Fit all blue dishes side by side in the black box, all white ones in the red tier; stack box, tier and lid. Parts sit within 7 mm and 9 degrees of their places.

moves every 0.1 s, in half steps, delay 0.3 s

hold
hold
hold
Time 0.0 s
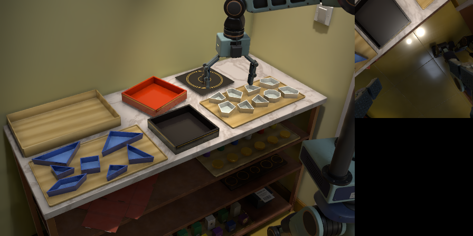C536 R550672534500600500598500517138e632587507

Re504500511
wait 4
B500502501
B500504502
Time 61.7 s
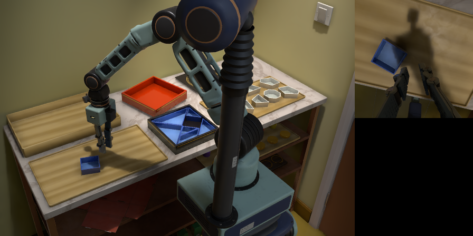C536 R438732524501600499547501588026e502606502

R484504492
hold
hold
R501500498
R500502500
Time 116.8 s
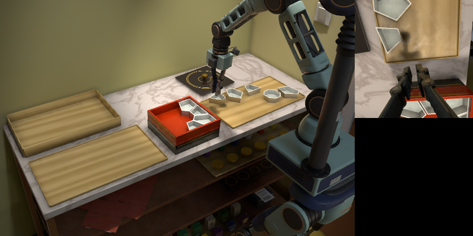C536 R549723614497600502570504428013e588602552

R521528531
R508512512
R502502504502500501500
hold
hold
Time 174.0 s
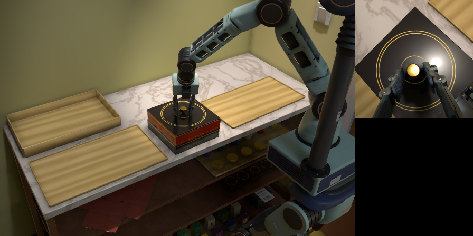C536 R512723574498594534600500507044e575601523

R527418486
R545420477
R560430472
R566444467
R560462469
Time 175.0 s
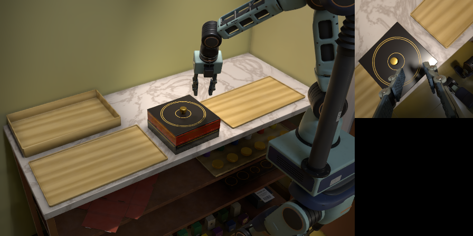C536 R531695565497594534600501507044e605586518

hold
hold
hold
hold
hold
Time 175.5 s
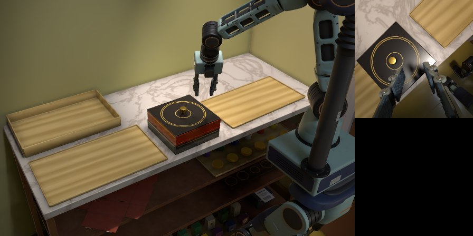C536 R532695564498594534600500507044e606586518

hold
hold
hold
hold
hold
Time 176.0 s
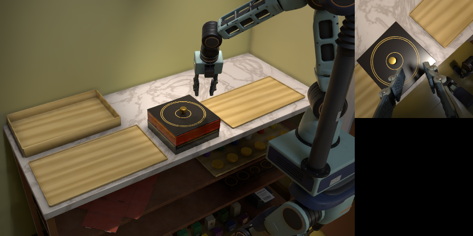C536 R532695564498594534600500507044e606586518

done
